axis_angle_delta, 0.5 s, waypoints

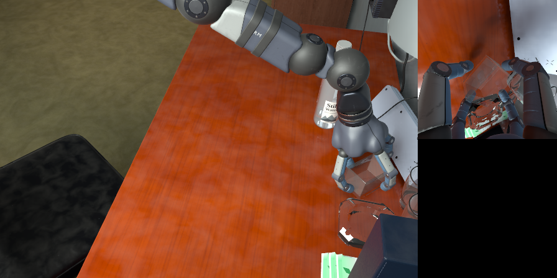R 635 -22 33, 37 -2 -93, 63 -73 27, 74, tips 0 -45 147, 46 0 147, 0 45 146, -46 0 146. Camera 437 -626 659, -15 70 -70, 98 22 1

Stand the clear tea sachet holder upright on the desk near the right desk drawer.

position: 0.0 0.0 0.0; gripper: 5.7; thumb: 0.0 1.0 0.0; index: 0.0 0.0 0.0; middle: 0.0 -0.9 0.0; ring: -0.1 0.0 0.1
